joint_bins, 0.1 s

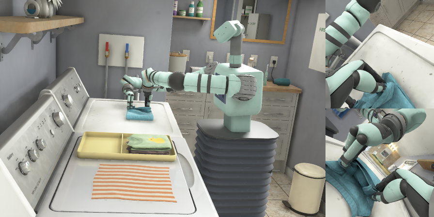R joints 52 45 -28 66 147 -95 -47, 544 -185 19, -1 46 -89, 0 89 46, 0, tips 13 31 105, 18 42 106, 3 38 105. L joints 98 6 -79 61 120 -72 1, 443 -185 20, 0 22 -98, 1 98 22, 0, tips 11 -31 106, 14 -43 105, 3 -43 105. Torso joints 270. Base. Camera 676 1701 529, -16 -95 -26, -99 14 8

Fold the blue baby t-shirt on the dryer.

127 127 130 124 132 126 125 0 128 128 128 128 128 128 128 128 128 128 126 128 125 129 127 127 0 128 128 128 128 128 128 128 128 128 128 128 128 128
